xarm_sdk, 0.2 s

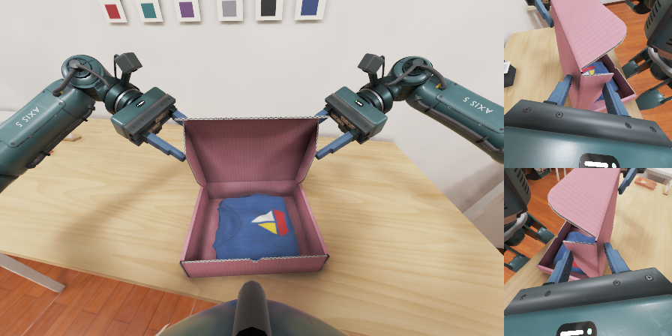R 428 -125 1016, -24 82 -52, 85 43 29, 58. L 419 127 1018, -22 -82 -53, -87 41 -27, 58. Base. Head 0 38. Camera 116 0 1191, 79 0 -62, 0 -100 0
right.set_servo_cartesian([428.0, -124.8, 1016.3, 150.8, -53.5, 140.9])
right.set_gripper_position(448)
left.set_servo_cartesian([418.5, 126.8, 1018.0, -152.6, -53.7, -138.0])
left.set_gripper_position(446)
base.move(0.0, 0.0, 0.0)
head.move(0.0, 38.0)

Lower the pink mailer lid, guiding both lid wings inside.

right.set_servo_cartesian([410.3, -123.8, 1008.6, 145.1, -48.6, 145.4])
right.set_gripper_position(443)
left.set_servo_cartesian([400.9, 126.8, 1010.2, -146.4, -49.1, -142.8])
left.set_gripper_position(442)
head.move(0.0, 38.1)
